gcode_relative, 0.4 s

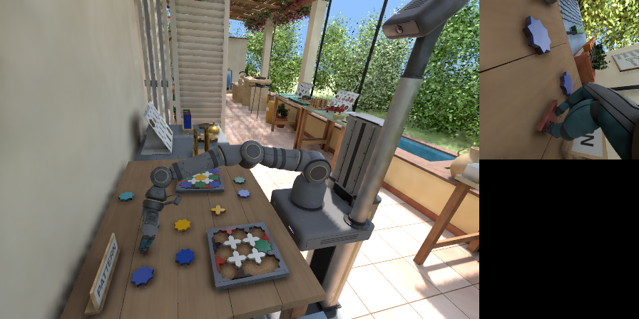R 685 118 14, 41 1 -91, -2 100 0, 6, tips 13 25 105, 13 51 106, 5 37 58. Base. Camera 555 651 561, -25 -87 -43, -97 25 7

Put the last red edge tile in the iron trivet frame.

G91 G1 X0.7 Y-0.3 Z11.3 A0.0 B0.0 C0.0 S0.0
M100 (middle) 0.0 0.1 -1.4
